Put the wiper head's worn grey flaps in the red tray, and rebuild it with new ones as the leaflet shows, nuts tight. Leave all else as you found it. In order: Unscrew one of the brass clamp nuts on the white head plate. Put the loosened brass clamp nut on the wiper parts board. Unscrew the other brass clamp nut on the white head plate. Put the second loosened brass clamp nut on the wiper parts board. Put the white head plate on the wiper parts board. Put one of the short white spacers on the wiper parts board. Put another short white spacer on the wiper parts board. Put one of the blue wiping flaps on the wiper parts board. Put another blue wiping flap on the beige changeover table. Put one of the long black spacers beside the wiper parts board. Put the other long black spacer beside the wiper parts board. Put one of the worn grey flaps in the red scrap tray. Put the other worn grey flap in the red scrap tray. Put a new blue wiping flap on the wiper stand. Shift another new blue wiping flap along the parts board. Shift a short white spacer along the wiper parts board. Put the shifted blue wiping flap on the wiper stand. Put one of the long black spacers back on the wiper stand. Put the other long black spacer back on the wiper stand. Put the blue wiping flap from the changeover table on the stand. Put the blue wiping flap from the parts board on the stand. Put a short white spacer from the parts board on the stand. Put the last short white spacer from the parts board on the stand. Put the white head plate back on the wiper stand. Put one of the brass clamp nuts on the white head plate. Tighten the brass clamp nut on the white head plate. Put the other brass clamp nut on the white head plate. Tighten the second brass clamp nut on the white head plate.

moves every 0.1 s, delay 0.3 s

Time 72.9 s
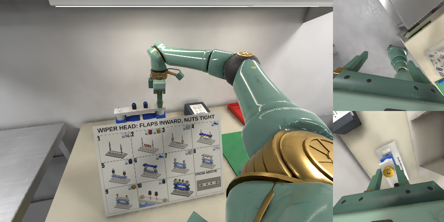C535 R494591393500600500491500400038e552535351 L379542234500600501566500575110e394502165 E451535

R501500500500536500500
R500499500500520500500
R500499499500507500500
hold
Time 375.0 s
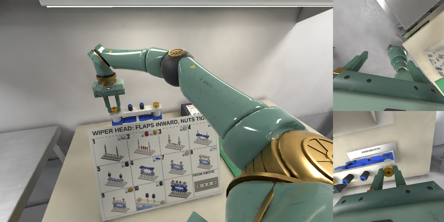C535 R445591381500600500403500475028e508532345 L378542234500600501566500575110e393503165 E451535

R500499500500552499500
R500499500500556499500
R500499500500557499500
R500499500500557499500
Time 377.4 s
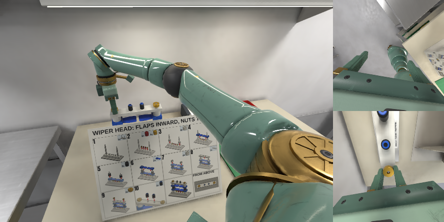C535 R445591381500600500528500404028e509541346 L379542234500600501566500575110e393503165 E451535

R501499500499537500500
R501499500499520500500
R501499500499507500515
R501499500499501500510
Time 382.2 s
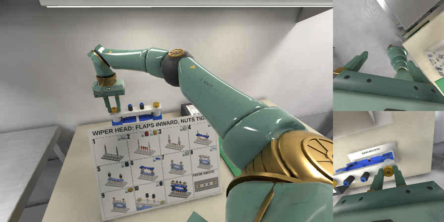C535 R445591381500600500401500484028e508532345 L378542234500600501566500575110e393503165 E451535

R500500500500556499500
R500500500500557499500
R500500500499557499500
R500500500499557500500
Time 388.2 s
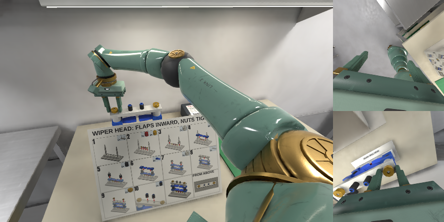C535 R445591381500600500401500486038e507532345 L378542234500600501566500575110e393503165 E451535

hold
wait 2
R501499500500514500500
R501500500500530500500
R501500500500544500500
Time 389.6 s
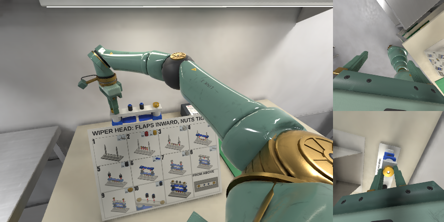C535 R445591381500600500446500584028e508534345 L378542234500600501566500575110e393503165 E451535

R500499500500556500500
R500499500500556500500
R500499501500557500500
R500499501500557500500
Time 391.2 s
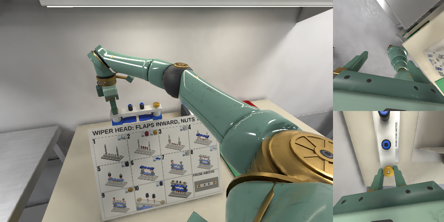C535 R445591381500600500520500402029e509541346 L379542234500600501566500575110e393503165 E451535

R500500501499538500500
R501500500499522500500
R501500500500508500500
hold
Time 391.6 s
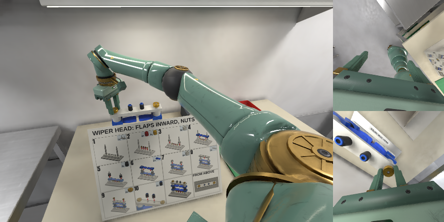C535 R445591381500600500446501416030e508543346 L379542234500600501566500575110e393503165 E451535

hold
R501500500500500500515
hold
hold
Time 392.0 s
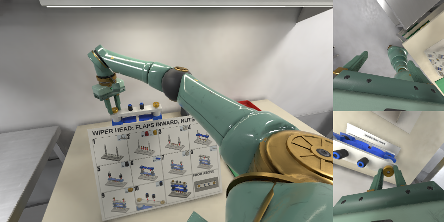C535 R445591381500600500436500423029e508543346 L379542234500600501566500575110e393503165 E451535

hold
hold
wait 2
R500490500
R500480500500500500507
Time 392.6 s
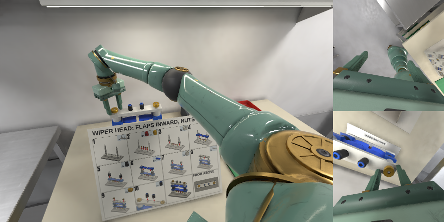C535 R445591381500600500436500423044e508543346 L379542234500600501566500575110e393503165 E451535

R500473499
R501472499500500500509
R501482500
hold
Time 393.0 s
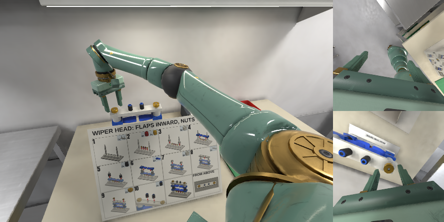C535 R445586381500600500436500423051e508541345 L379542234500600501566500575110e393503165 E451535

hold
hold
R500500499
hold
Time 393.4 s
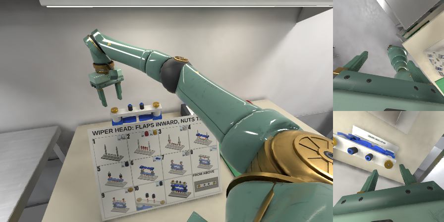C535 R445580381500600500436500423060e507536345 L379542234500600501566500575110e393503165 E451535

R500500499
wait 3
R508500492500495500505
R517500484500489500500
R527499476500484500500
R533498471500480500504
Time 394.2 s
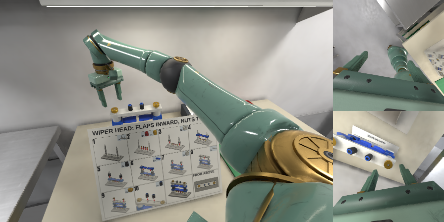C535 R445580381500600500436500423060e507537345 L379542234500600501566500575110e393503165 E451535

R534495469500478500500e544506509
R532491470499479500500
R526491476499483499500
R518493483499488499500
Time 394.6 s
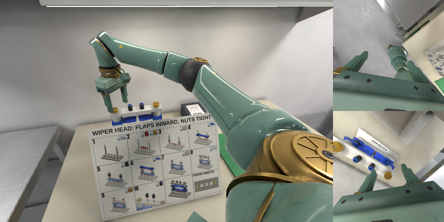C535 R455580371500600501455501411069e523538350 L378542234500600501566500575110e393503165 E451535

R510497490499494499500
R503499497499498500504
hold
R501499500500500500497
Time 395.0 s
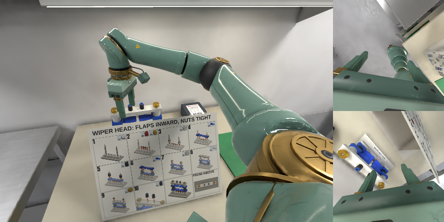C535 R466577361500600501479501402069e535539352 L378542234500600501566500575110e393503165 E451535

R501499499
hold
hold
hold
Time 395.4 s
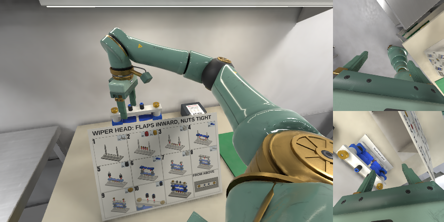C535 R467577360500600500480500402070e537539352 L378542234500600501566500575110e393503165 E451535

hold
hold
R500499500
hold
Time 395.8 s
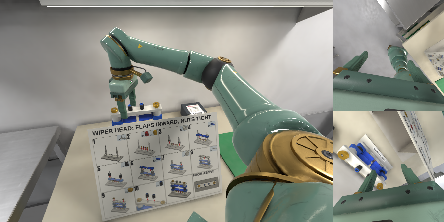C535 R467577360500600500480500402070e537539352 L378542234500600501566500575110e393503165 E451535

hold
hold
hold
hold
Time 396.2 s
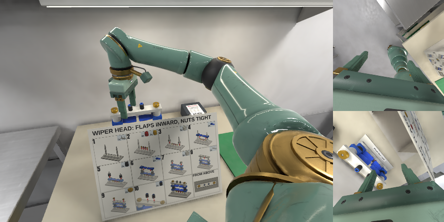C535 R467577360500600500480500402070e536539352 L378542234500600501566500575110e393503165 E451535

done
